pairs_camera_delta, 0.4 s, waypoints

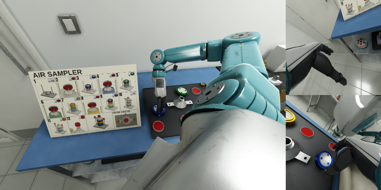R 85 41 577, 0 69 72, -4 72 -69, 86, tips 16 -4 125, 22 97 125, 4 97 125. L -353 368 296, 5 72 69, 79 39 -46, 96, tips 15 12 123, 21 -106 124, 4 -106 125. Base. Head -53 46. Camera 1361, 0 -70 -72

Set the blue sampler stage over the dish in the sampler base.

R: position x=+4 y=+17 z=+6 rotation rx=+0.0 ry=-0.2 rz=-0.3 grip=+1 thumb thumb_x=+0 thumb_y=+0 thumb_z=+0 index index_x=+0 index_y=+0 index_z=+0 middle middle_x=+0 middle_y=+0 middle_z=+0 | L: position x=+0 y=-1 z=+1 rotation rx=+0.2 ry=-0.3 rz=+0.3 | base forward=+0 left=+0 turn_left=+0.0
